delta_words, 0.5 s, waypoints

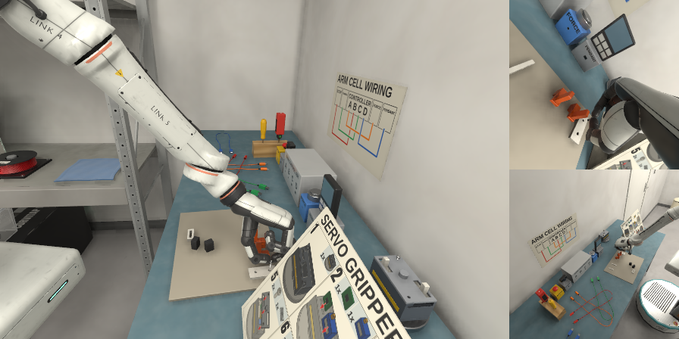R 59 474 451, 11 93 -36, 98 -3 22, 0, tips 24 55 155, 26 77 157, 9 63 94, -15 59 84, -31 58 76. Base. Camera 518, 2 44 90, 100 -4 0

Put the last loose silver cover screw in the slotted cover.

R right 149 up 55 near 6 tipaway 3 cw 15 tipright 2t500503499i500496498m500499501r500500500l501500501 B500500500
